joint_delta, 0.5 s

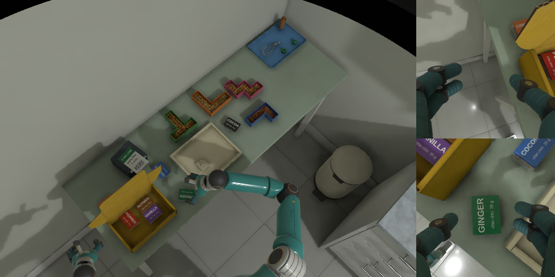R joints 43 58 -22 113 65 -80 94, 506 -228 90, 36 30 -88, 66 -76 1, 69, tips 0 -43 146, 12 43 147, -12 42 147. L joints 53 48 -19 104 50 -86 111, 596 225 153, 55 -19 -82, -33 -94 0, 58, tips 0 39 146, 12 -37 147, -12 -37 147. Torso joints 462. Base. Camera 162 94 1714, 26 -31 -91, -68 -73 5

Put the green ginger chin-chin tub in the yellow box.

R457463467450447567455492t500504500i500496500m500497500 L500500500500500500500501t500499500i500500500m500500500 B500500500
